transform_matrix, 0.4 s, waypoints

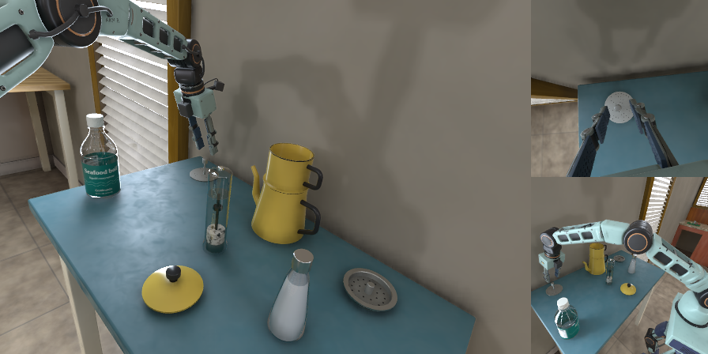R 759 195 111, 34 -1 -94, -2 -100 1, 45. Base. Camera 97 -380 468, 79 42 -45, 53 -84 14
matrix: 0.942 -0.019 0.335 0.759 -0.017 -1.000 -0.011 0.195 0.335 0.005 -0.942 0.111; gripper: 0.045
base: 0.000 0.000 0.000

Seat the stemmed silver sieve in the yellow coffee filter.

matrix: 0.941 -0.018 0.339 0.760 -0.016 -1.000 -0.009 0.202 0.339 0.003 -0.941 0.107
base: 0.001 0.000 0.000
